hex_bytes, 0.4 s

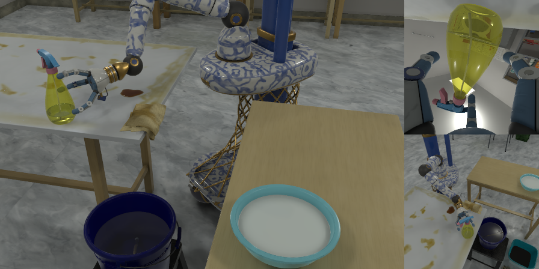R -462 649 1251, -82 13 -55, 50 -27 -82, 128, tips 0 -73 147, 62 36 147, -62 36 147. Camera 1608, -1 55 84, 100 1 0

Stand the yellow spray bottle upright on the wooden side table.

8037F88CB8008008002CB8008358017CD7E18018337E1800
